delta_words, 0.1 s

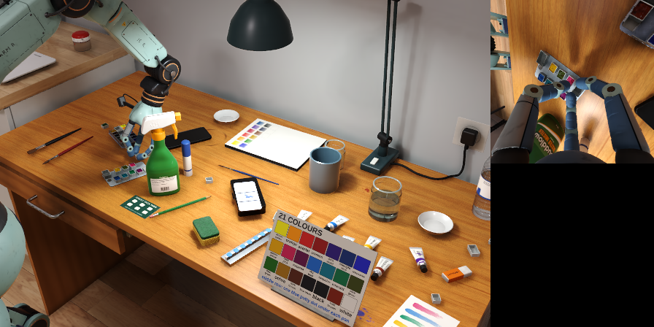R -311 824 1289, -35 91 -22, 77 41 49, 14, tips 0 -12 145, 15 7 146, -15 6 146. Base. Camera 1615, -1 56 83, 100 1 0

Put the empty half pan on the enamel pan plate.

R down 6 away 1 close 14t500500499i495499498m505500498 B500500500
